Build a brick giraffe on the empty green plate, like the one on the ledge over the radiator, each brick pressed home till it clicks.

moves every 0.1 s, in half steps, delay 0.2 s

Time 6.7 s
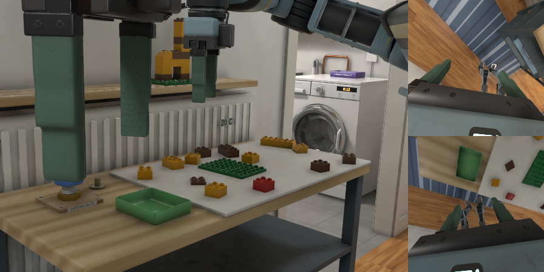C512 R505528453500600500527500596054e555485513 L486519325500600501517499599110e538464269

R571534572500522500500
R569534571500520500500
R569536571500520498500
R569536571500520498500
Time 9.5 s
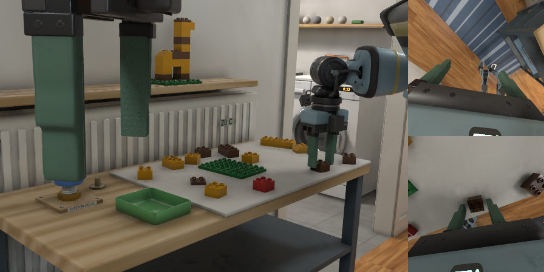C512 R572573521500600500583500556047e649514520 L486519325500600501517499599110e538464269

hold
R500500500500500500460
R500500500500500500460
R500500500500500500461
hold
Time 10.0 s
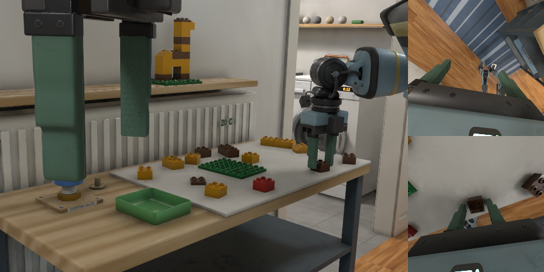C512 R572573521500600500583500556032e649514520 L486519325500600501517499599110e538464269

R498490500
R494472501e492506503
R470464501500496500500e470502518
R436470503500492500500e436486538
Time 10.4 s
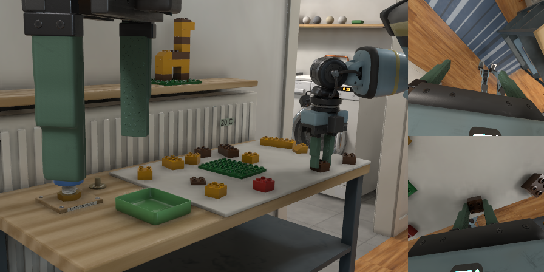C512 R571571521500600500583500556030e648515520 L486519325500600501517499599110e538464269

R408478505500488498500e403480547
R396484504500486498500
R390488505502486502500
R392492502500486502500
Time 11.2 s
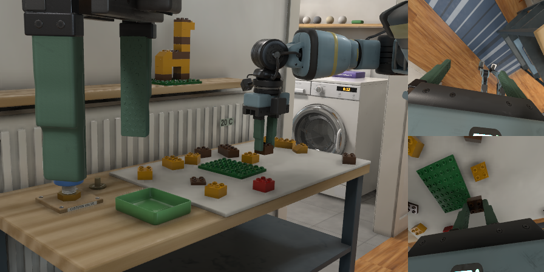C512 R532563522501600500572500570030e605505533 L486519325500600501517499599110e538464269

R432512504502492502500e435486493
R464522504500496502500e465492496
R486522502e486500498
hold
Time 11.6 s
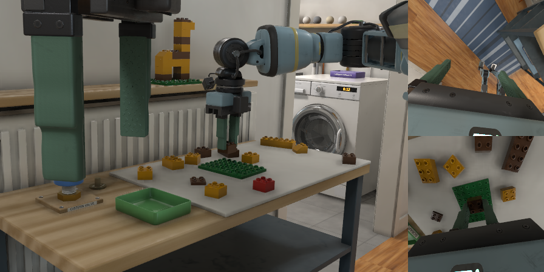C512 R515564523501600500567499574030e591502532 L485519325500600501517499599110e538464269

hold
R500500500
hold
R500510502
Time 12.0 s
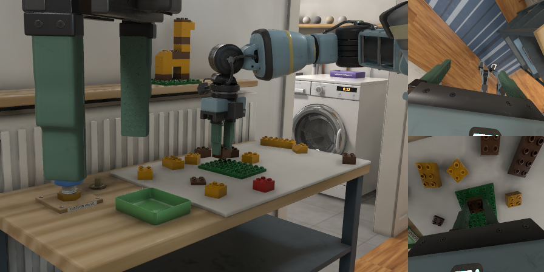C512 R513567523500600500566500575030e589502531 L486519325500600501517499599110e538465269

R502522502502500498500
R502524500
R500514500
R502510500
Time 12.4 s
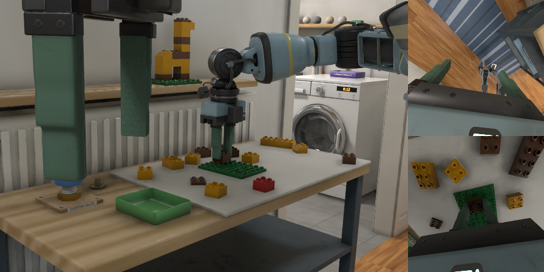C512 R514571523501600501566499575030e589503531 L486519325500600501517499599110e538465269

R500516500
R500522500
R500520500
R500516500
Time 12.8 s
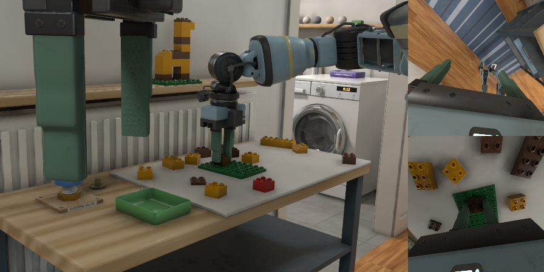C512 R514572523501600501566499575030e589503531 L486519325500600501517499599110e538465269

R502508500
R502502500
hold
hold
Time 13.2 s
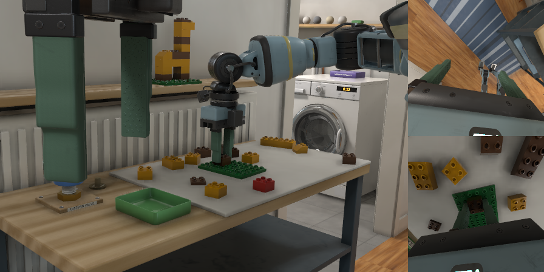C512 R514572523501600500566499575030e589503531 L486519325500600501517499599110e538465269

R500502500500498500518
hold
hold
hold
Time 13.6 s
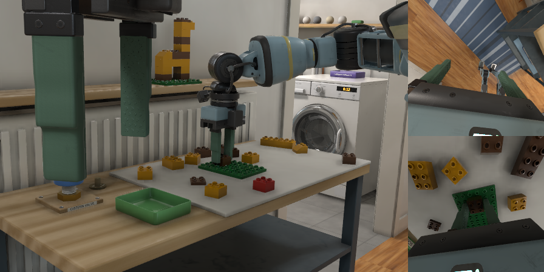C512 R514572523501600500566499575042e589503531 L486519325500600501517499599110e538465269

R500496500
R500480500
R504462502500502500500
R523448505500512500500
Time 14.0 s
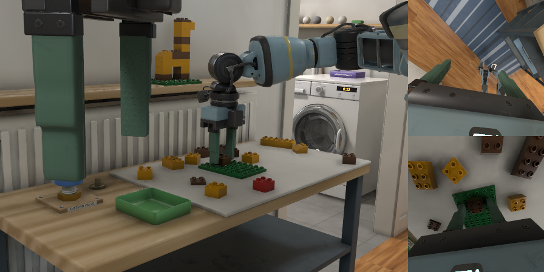C512 R514571523501600500566499575048e589503531 L486519325500600501517499599110e538465269

R545444509500522500500
R572460514500530500500
R593480520498534500500
R601494523498536500500
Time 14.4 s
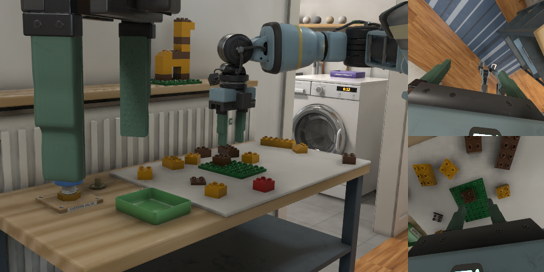C512 R523560525500600501576499565048e600503533 L486519325500600501517499599110e538465269

R603498524500536498500
R603500522500538498500
R601500523500536500500e598534475
R603500522500536500500
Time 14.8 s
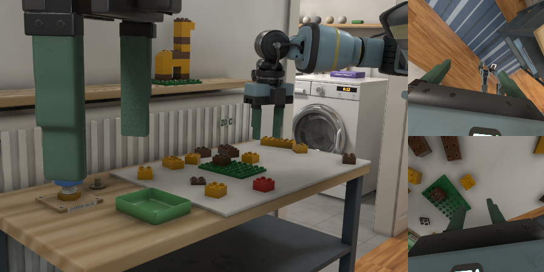C512 R543558530500600500589500545048e617507532 L486519325500600501517499599110e538465269

R601500523498536500500
R603500522500536498500
R601498523500536498500
R603500522500536498500e587494448
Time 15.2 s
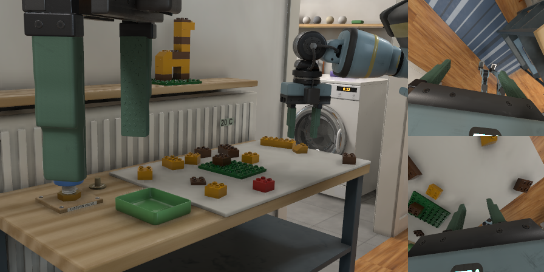C512 R568558535500600500599500515048e643515523 L486519325500600501517499599110e538464269

R599504523500536500500e580478446
R587516518500532500500e566486446
R570528516500528500500e549506454
R541536509500518500500
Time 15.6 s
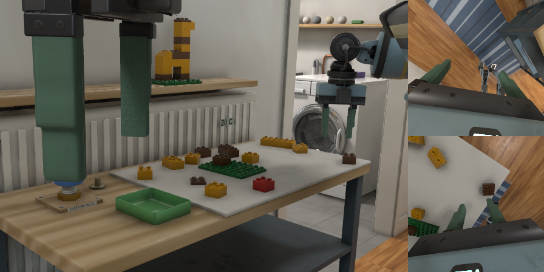C512 R589559540500600500599500488048e660513511 L486519325500600501517499599110e538465269

R515534504500510500500
R502520502
hold
hold
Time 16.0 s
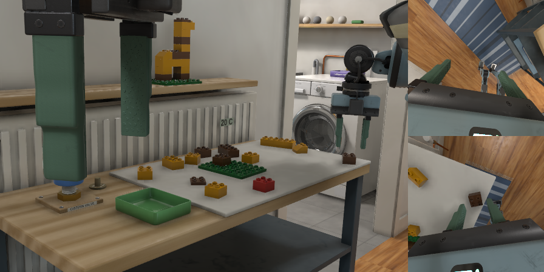C512 R595566541500600500598500479048e664514507 L486519325500600501517499599110e538464269

hold
R498514498
R498530498
R498532498e498506500
R500526500e496512500
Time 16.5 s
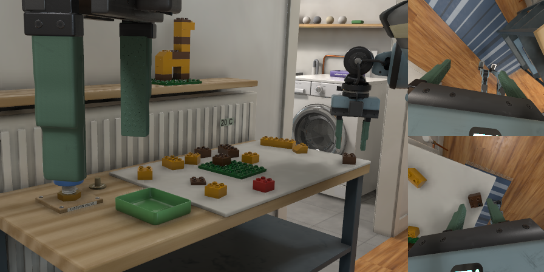C512 R595568541500600500598500479048e664514507 L486519325500600501517499599110e538464269

R500516500e498506500
hold
hold
hold
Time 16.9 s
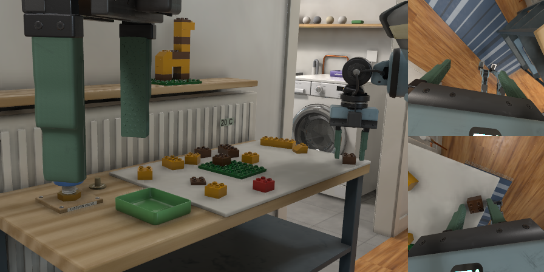C512 R595573541500600500598500479048e664516507 L486519325500600501517499599110e538465269

R500500500502500500460
R500500500502500500460
R500500500500500500460
hold
R498492498
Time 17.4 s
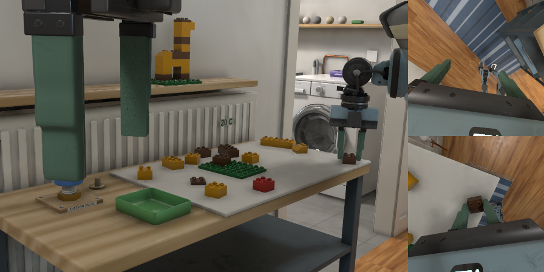C512 R595573541500600501598500479030e664516507 L486519325500600501517499599110e538464269

R494476499
R477468491500504500500
R449472478500510500500e467500530
R426480470500516498500e453500544
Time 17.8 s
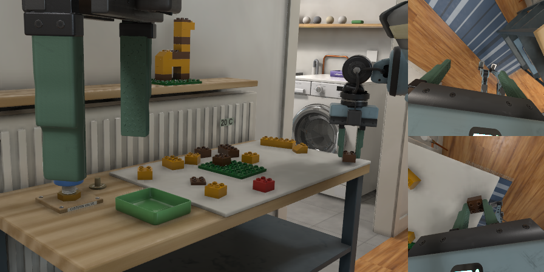C512 R593569540500600501598500478030e663514509 L486519325500600501517499599110e538464269

R414488466500518500500e435492552
R407494462498520500500e430490552
R405494461498520500500e421492551
R403494461500520502500
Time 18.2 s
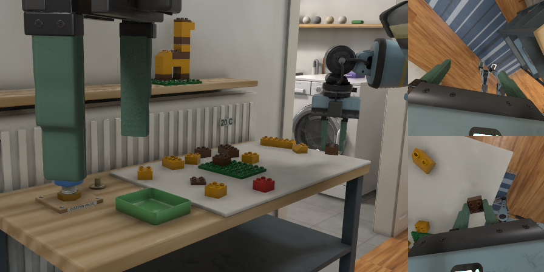C512 R577566534501600501594499467030e650513519 L486519325500600501517499599110e538465269

R405494461500520502500
R407494460498520500500
R407494460498520500500
R405496463500520502500
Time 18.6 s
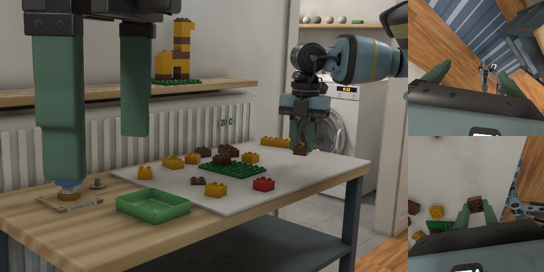C512 R559565526501600501589500455030e635511527 L486519325500600501517499599110e538464269

R405496463500520502500
R413500464500518500500
R426510468500516500500
R445518478500512502500
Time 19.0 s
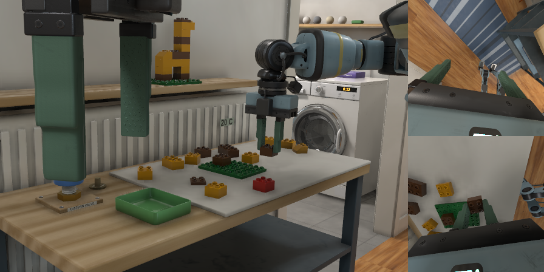C512 R535564517501600500580499440030e608505533 L486519325500600501517499599110e538464269

R471522489500508502500
R490520497
hold
hold
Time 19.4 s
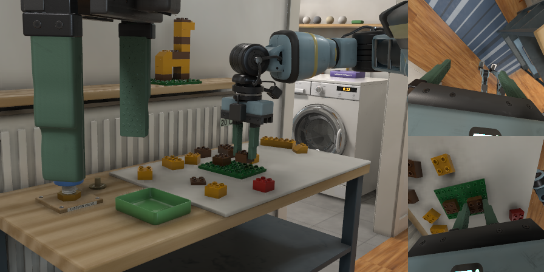C512 R526568512501600500575500434030e599505533 L486519325500600501517499599110e538464269

R502500500
hold
R500506500
R500514500500500498500
R500516500e494496501
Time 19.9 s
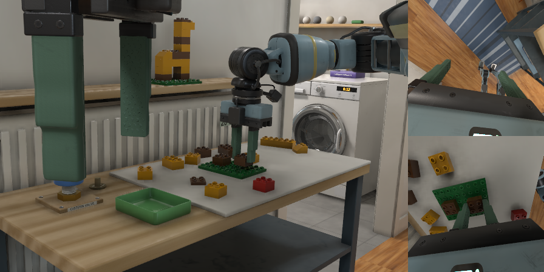C512 R526568512500600500575500434030e599505533 L486519325500600501517499599110e538464269

R500510500e496494500
R500508498
R500516500
R500522500
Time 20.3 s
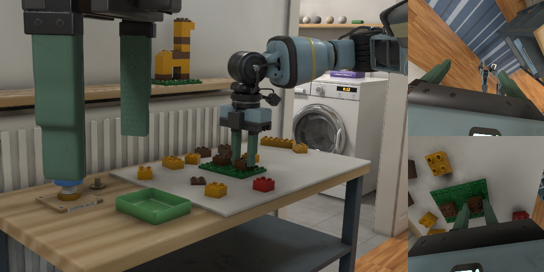C512 R526571512501600500575499434030e598505533 L486519325500600501517499599110e538464269

R500520500
R500516500
R500506500
R500502500
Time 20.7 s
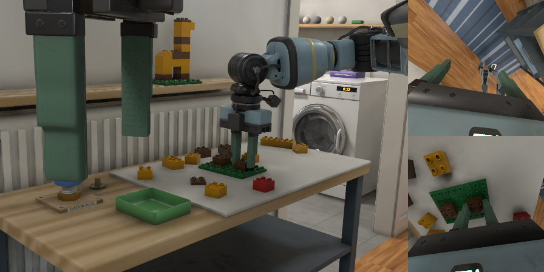C512 R526571512501600501575500434030e598505533 L486519325500600501517499599110e538464269

hold
hold
R500502500500500500518
hold
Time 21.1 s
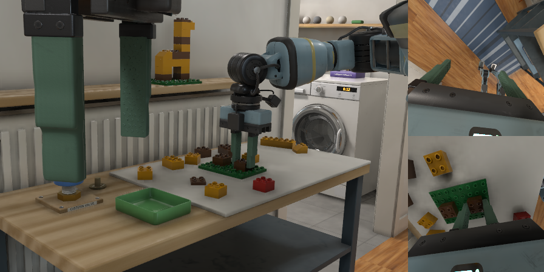C512 R526571512501600501575500434030e598505533 L486519325500600501517499599110e538464269

hold
hold
R500496500
R500482500
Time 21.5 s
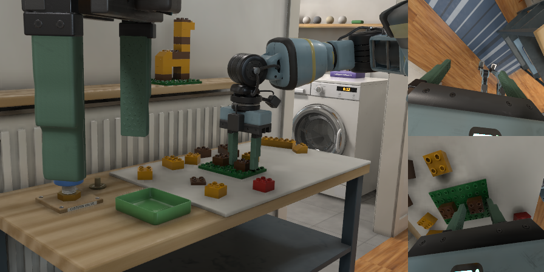C512 R526572512501600501575500434048e598505533 L486519325500600501517499599110e538464269

R498464500500498500500
R485448510500490500500
R466442522500480500500
R442458537500472500500
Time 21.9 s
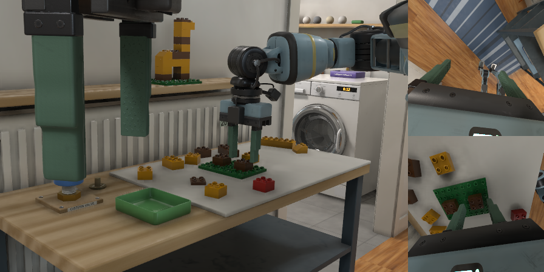C512 R525566513501600501576499435048e599504533 L486519325500600501517499599110e538464269

R423476549500466500500
R416492554500464500500e426484486
R416500554500466502500e421488481
R427514547500470502500e431496480
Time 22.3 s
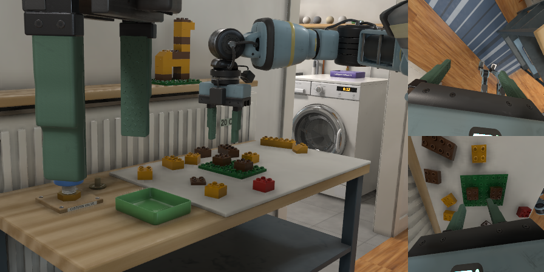C512 R509558523501600500590499457048e585501530 L486519325500600501517499599110e538464269

R444530537500474500500
R466534522502482502500
R487534510502490502500
R496520502
